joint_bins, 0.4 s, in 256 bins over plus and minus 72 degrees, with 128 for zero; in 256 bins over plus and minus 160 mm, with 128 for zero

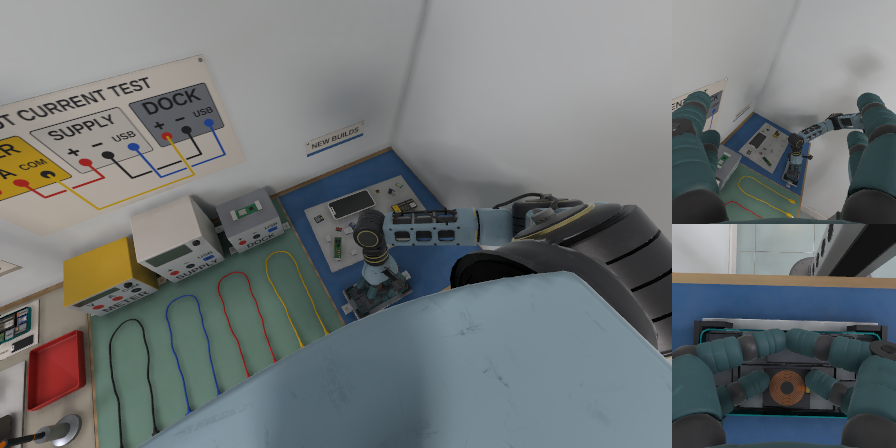R joints 13 52 -59 108 61 -90 -44, 206 -231 31, -49 -2 -87, -4 100 0, 0, tips 19 -5 109, 19 8 109, -19 24 109, -19 -19 109. L joints 42 52 18 93 -51 94 -99, 427 312 652, 25 -96 -7, -88 -26 40, 112, tips 19 66 131, 19 -66 131, -19 -66 131, -19 66 131. Torso joints 899. Base. Head -28 60. Camera 111 -31 720, 44 -24 -87, -48 -88 0

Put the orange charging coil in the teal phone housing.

128 128 128 128 128 128 128 18 128 119 130 128 136 130 128 129 129 128 125 129 128 128 128 128 128 128 128 255 128 128 128 128 128 128 128 128 128 128 128 128 128 128 128 128 128 128
